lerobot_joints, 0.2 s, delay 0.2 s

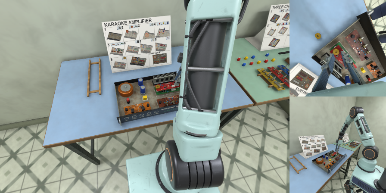R joints 8 30 -24 109 29 49 62, 461 -166 88, 6 16 -99, -93 36 0, 28. Torso joints 318. Base. Camera -8 120 644, 57 -12 -81, -20 -98 0
{"j1.pos": 7.5, "j2.pos": 30.0, "j3.pos": -24.3, "j4.pos": 108.6, "j5.pos": 29.1, "j6.pos": 49.1, "j7.pos": 61.6, "grip.pos": 20, "t1.pos": 317.6, "forward.pos": 0.0, "left.pos": 0.0, "turn_left.pos": 0.0}

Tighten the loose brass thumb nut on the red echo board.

{"j1.pos": 11.2, "j2.pos": 31.9, "j3.pos": -24.4, "j4.pos": 106.5, "j5.pos": 29.7, "j6.pos": 50.2, "j7.pos": 58.1, "grip.pos": 20, "t1.pos": 317.6, "forward.pos": 0.1, "left.pos": -0.1, "turn_left.pos": 0.0}
